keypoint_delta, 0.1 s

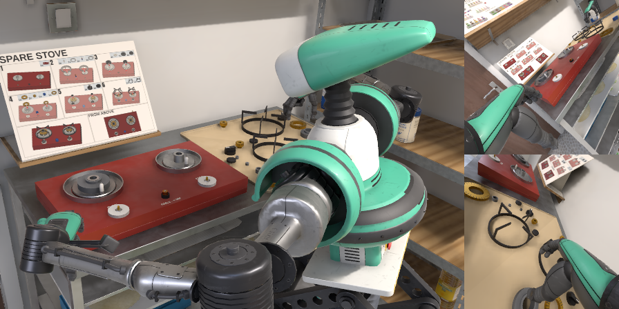R 284 629 1612, -2 100 1, -99 -1 -10, 76, tips 15 1 124, 24 92 126, 6 92 125, -10 40 66, -21 39 60. L -284 608 762, -6 92 39, 13 39 -91, 90, tips 15 6 125, 21 -99 126, 4 -99 125, -12 -100 122, -28 -99 104. Base. Camera 729, 2 44 90, 100 -5 0

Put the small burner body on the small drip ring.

R533520527497500501506501502t500501500i500501499m500500500l500500500 L500500500t500500500i500500500m500500500r500500500l500499500
